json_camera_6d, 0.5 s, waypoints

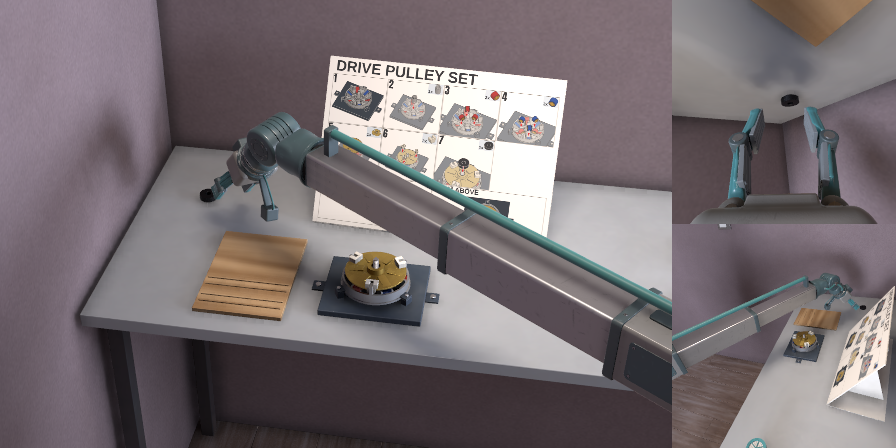R -187 -66 2025, -39 32 87, -85 23 -46, 46. Base. Camera 1185, 0 -82 -58
{"arm": {"position": [-0.187, -0.066, 2.025], "rotation": [0.348, 0.920, -0.180, -0.855, 0.232, -0.464], "gripper": 0.046}, "base": [0.000, 0.000, 0.000]}

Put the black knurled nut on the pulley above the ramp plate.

{"arm": {"position": [-0.232, -0.082, 2.074], "rotation": [0.395, 0.919, 0.003, -0.801, 0.346, -0.489], "gripper": 0.046}, "base": [0.000, 0.000, 0.000]}
